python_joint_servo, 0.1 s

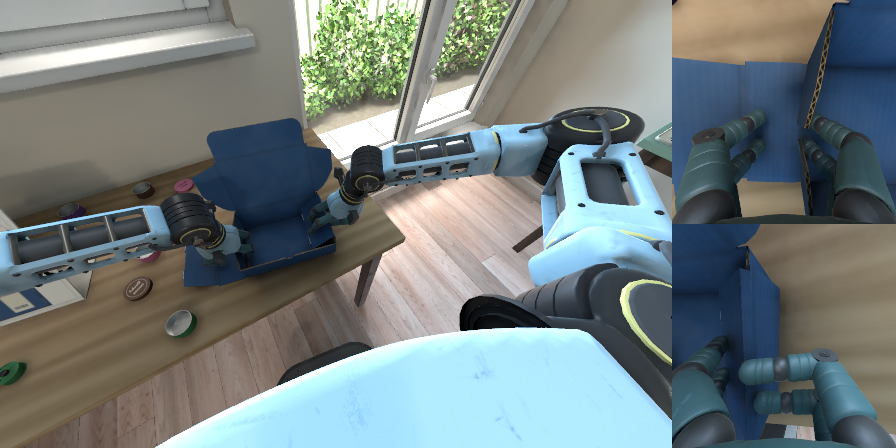R joints 92 55 -109 118 -104 56 -21, 448 -142 38, 22 24 -95, -1 -97 -24, 26, tips 18 -63 129, 19 -21 85, -19 -17 91, -19 -68 125. L joints 93 41 -111 113 -111 68 -12, 458 129 23, 26 0 -97, -2 -100 -1, 36, tips 19 26 131, 19 -26 131, -19 -29 132, -19 28 132. Torso joints 586. Base. Head -20 55. Camera 112 -23 536, 54 -20 -82, -35 -94 0
right.servo_j([1.607, 0.955, -1.906, 2.059, -1.811, 0.980, -0.371])
right.gripper.move(0.026)
right.move_thumb(0.018, -0.063, 0.129)
right.move_index(0.019, -0.021, 0.085)
right.move_middle(-0.019, -0.017, 0.091)
right.move_ring(-0.019, -0.068, 0.125)
left.servo_j([1.619, 0.709, -1.942, 1.976, -1.939, 1.184, -0.217])
left.gripper.move(0.036)
left.move_thumb(0.019, 0.026, 0.131)
left.move_index(0.019, -0.026, 0.131)
left.move_middle(-0.019, -0.029, 0.132)
left.move_ring(-0.019, 0.028, 0.132)
torso.move(0.586)
base.move(0.000, 0.000, 0.000)
head.move(-0.355, 0.965)

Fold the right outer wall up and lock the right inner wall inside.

right.servo_j([1.647, 0.762, -1.949, 1.990, -1.863, 1.233, -0.242])
right.gripper.move(0.011)
right.move_thumb(0.017, -0.033, 0.133)
right.move_middle(-0.019, -0.022, 0.081)
right.move_ring(-0.019, -0.050, 0.129)
left.servo_j([1.601, 0.692, -1.952, 1.962, -1.960, 1.169, -0.203])
left.move_thumb(0.019, 0.027, 0.131)
left.move_index(0.019, -0.025, 0.131)
left.move_middle(-0.019, -0.020, 0.131)
left.move_ring(-0.019, 0.052, 0.132)
torso.move(0.583)
